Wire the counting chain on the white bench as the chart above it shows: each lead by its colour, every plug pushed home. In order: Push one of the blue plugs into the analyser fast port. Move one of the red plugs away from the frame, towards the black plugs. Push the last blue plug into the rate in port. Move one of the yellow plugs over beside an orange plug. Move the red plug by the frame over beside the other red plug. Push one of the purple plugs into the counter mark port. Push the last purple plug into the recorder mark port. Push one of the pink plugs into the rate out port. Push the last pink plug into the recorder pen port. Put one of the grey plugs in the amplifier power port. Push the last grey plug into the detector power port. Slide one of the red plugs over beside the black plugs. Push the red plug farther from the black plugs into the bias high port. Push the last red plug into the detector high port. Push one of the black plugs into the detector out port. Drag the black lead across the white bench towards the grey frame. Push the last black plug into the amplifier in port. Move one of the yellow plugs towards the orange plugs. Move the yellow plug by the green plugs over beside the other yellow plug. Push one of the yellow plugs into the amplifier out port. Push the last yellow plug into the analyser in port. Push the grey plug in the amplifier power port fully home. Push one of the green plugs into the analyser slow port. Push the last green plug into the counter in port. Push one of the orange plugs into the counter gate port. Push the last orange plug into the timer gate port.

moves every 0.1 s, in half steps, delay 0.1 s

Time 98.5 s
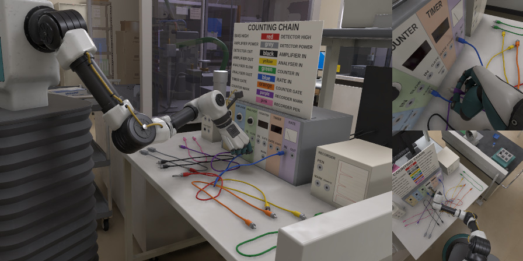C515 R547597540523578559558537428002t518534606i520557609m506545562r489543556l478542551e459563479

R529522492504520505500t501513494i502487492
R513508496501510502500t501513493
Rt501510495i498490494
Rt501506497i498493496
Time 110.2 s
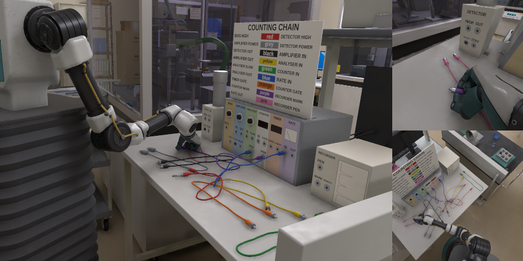C515 R490614595460585535566500575003t518534607i518561608m507543574r490540566l478539559e437573502

Rt501507496i502490496m500500498r500500498l501501498
Rt502513492i503485492m500500497r500500497
Rt502515491i503485491m500500497l501501497
Rm500500497r500500497
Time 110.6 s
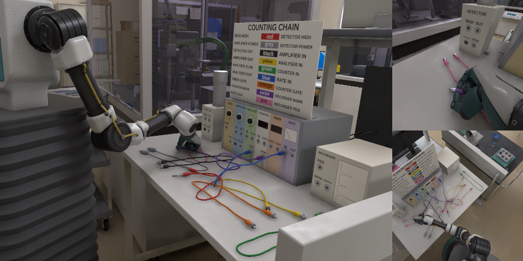C515 R490614595460585535566500575001t518535606i519558607m507543571r490540564l479540557e437573502

Rm500500497r500500497l501500498
Ri503485492m500500497l500500498
Rm500500497r500500497l500500498
hold
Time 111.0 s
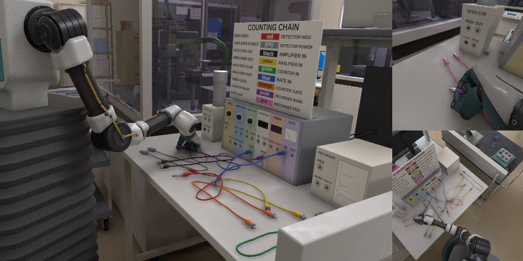C515 R490614595460585535566500575001t518535606i518558607m507543568r490540561l479540555e437573502

Ri503484491m500500497r500501497l500501498
hold
hold
Rt501515491m500501498r500501498l500501498
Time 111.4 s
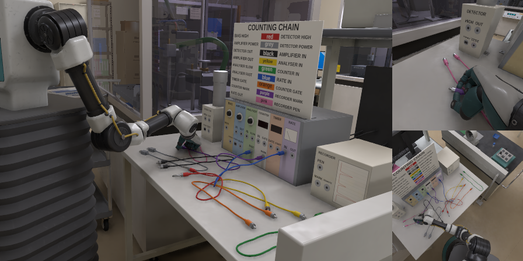C515 R490614595460585535566500575001t519535606i519558607m507543564r490541558l478541553e437573502

hold
R495498497
R495494497t501514492i503486492m500501500r500502499
R497480497t500513493i502486492m500501500
R501462498t500511494i502488494
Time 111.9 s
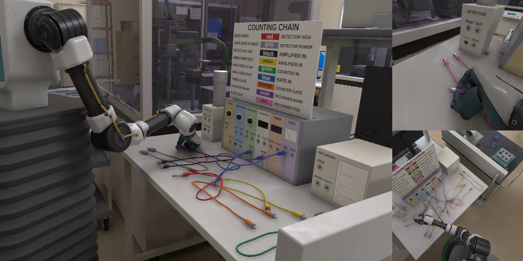C515 R489614594460585535566500575001t519535606i518558608m507545563r490543556l478542551e437573502

R505438496t500507496i502492496m500500499
R507418494t500505497i501494497
R513406486498504501500
R520404475497508505500t500506497i501493497
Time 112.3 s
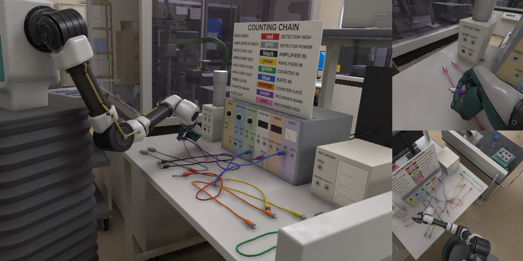C515 R491601593460585535566500575002t518534606i519558608m507545562r490543556l478542551e439573501

R528416461494516508500t501508496i501492496m500500501
R534434444489526514500t501509495i501491495
R539462433487538518500t501511495i502490495
R541490428483544522500t501512494i502489494
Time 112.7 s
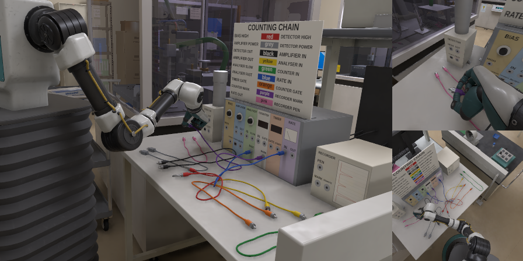C515 R497586584459584536576509565002t518534606i518558608m507545563r490543556l478542551e446570495

R541518426482550524500t501510495i502490495
R539540426482550524500t500506497i501494497m500500499
R536548429483548522500
R532546437485544519500
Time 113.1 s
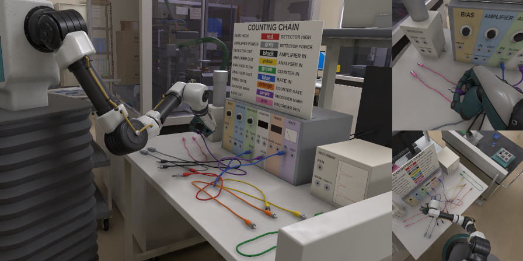C515 R506591570459582540590529534002t518534606i519558608m507545562r490543556l478542551e451568484

R523534452487536514500
R515524466491524511500
R509512481495514506500
hold
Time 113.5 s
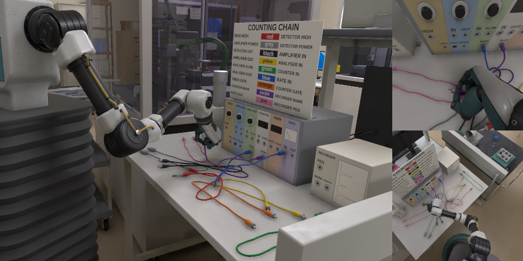C515 R511598560460581543591540510002t518534606i519558608m507545562r490543556l478542551e453566478

R499498498
hold
hold
hold
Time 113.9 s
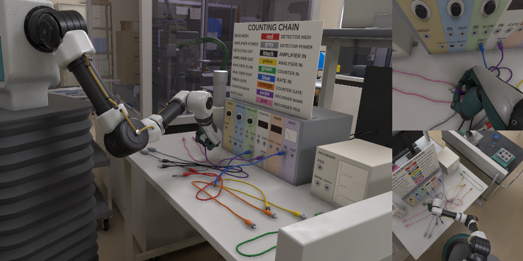C515 R511598560461581544591540509002t518534606i519558608m507545562r490543556l478542551e453566477

hold
R499498502
hold
hold
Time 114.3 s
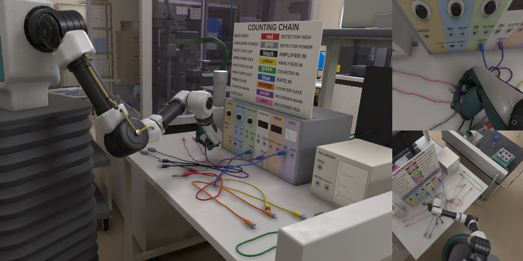C515 R511598560461581544591540509002t518534606i519558608m507545562r490543556l478542551e453566477

hold
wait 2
B500498499
B500491493
B500480483
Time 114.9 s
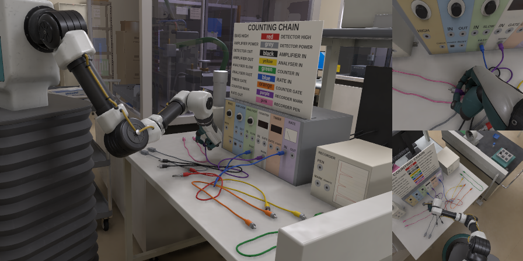C515 R511598560461581544591540509002t518534606i519558608m507545562r490543556l478542551e453566477

B501469475
B501461469
B500458466
B500458467
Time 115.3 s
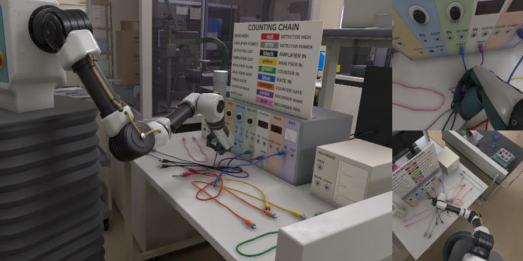C515 R524598544464581546592540503002t518534606i519558608m507545562r490543556l478542551e461566465

B500464472
B500472477
B500484486
hold
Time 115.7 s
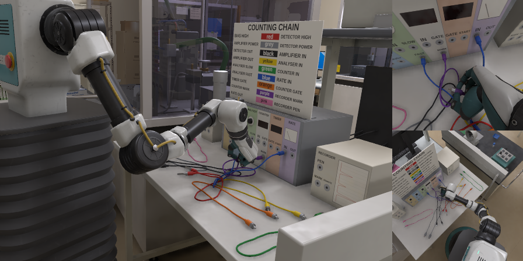C515 R540599521467581549591540495002t518534606i519558608m507545562r490543556l478542551e469566449

hold
hold
hold
hold
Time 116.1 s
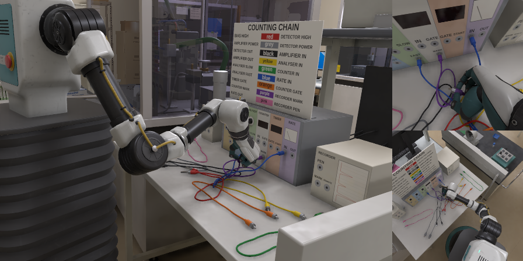C515 R540598520468581549592539494002t518534606i519558608m507545562r490543556l478542551e469567448

hold
hold
hold
hold
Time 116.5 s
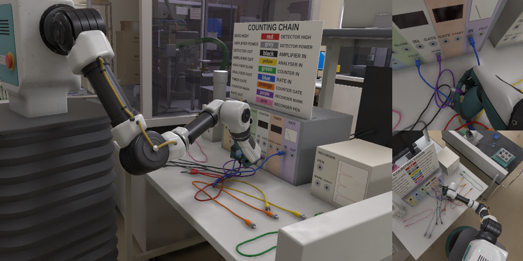C515 R540599519468581550592540494002t518534606i519558608m507545562r490543556l478542551e469566447

hold
hold
hold
hold
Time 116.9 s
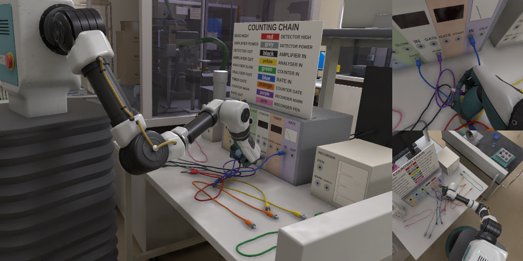C515 R540598519468581550592540494002t518534606i519558608m507545562r490543556l478542551e469566447

hold
hold
hold
hold
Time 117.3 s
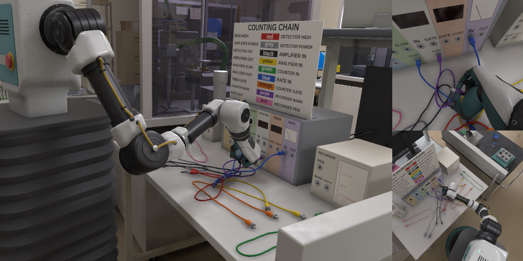C515 R540599519468581550592540494002t518534606i519558608m507545562r490543556l478542551e469566447

hold
hold
hold
R500496500
R504490493498506501500
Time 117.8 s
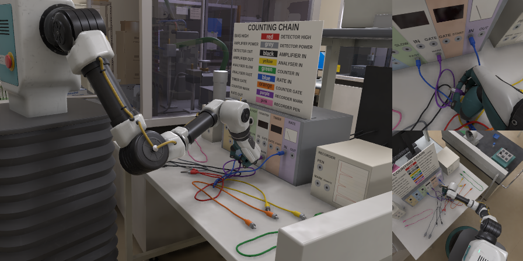C515 R540598519468581550592540494002t518534606i519558608m507545562r490543556l478542551e469566447

R514482483498512499500
R526466467495522497500
R537454454493528496500
R548444442491536492500
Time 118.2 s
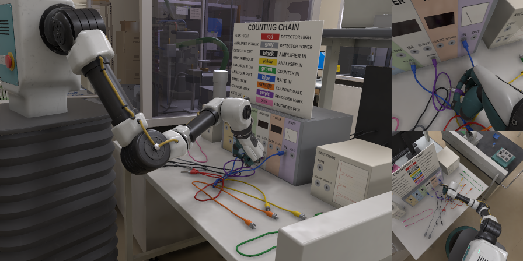C515 R543596516473582551591539486002t518534606i519558608m507545562r490543556l478542551e471565445

R556444434491542490500
R558458429493546492500
R562478426496548493500
R566508427498550494500
